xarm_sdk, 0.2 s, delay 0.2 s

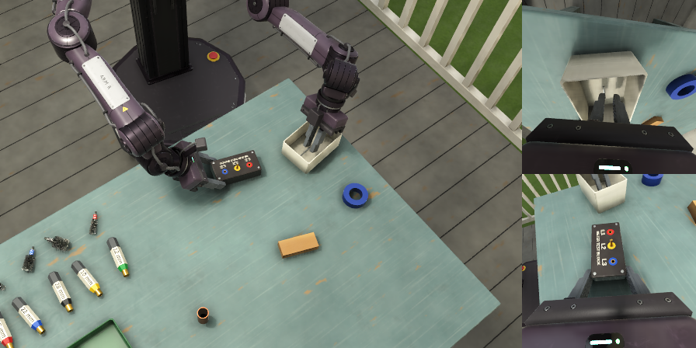R 659 -144 787, 8 68 -73, 99 -12 0, 60. L 690 111 795, 24 -36 -90, 96 22 16, 14. Camera 1333 -458 2116, -41 27 -87, 45 89 7
right.set_servo_cartesian([659.2, -144.3, 786.7, -179.7, -43.2, 83.1])
right.set_gripper_position(463)
left.set_servo_cartesian([689.8, 110.8, 794.7, 169.9, 23.7, 99.0])
left.set_gripper_position(112)

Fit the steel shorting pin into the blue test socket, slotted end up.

right.set_servo_cartesian([658.7, -144.3, 787.3, -179.5, -43.3, 83.0])
right.set_gripper_position(386)
left.set_servo_cartesian([685.5, 113.9, 793.2, 173.9, 33.6, 103.5])
